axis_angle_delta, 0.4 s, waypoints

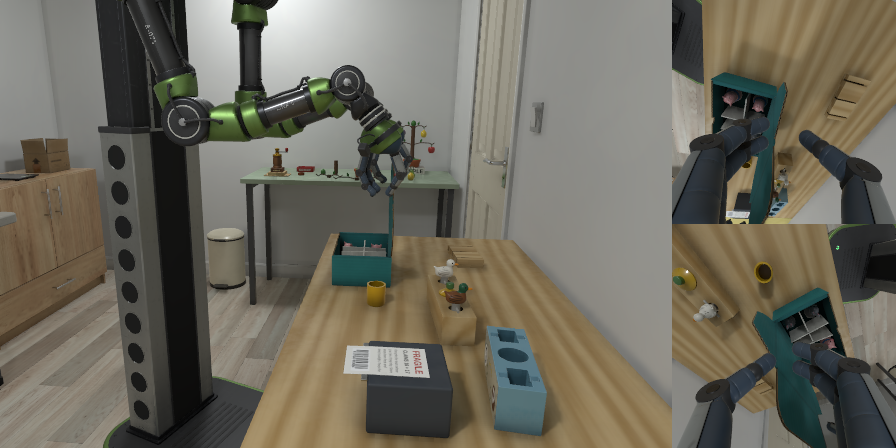R 558 8 242, -3 23 -97, -100 3 4, 17, tips 0 -18 146, 12 17 146, -12 16 147. L 494 256 233, 18 -13 -97, 84 54 9, 32, tips 0 25 145, 12 -24 147, -12 -24 147. Base. Camera 923 -987 423, -42 87 -24, 90 44 1

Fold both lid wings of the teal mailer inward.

right position: -6.4 1.7 -7.1; rotation: -0.11 0.50 -0.86 24.2; gripper: 0.8; thumb: 0.0 0.6 -0.2; index: 0.0 -0.5 -0.1; middle: 0.0 -0.6 -0.1
left position: 0.0 0.0 0.0; gripper: 3.2; thumb: 0.0 0.0 0.1; index: 0.0 0.0 0.0; middle: 0.0 0.1 0.1
base: 0.0 0.0 0.0
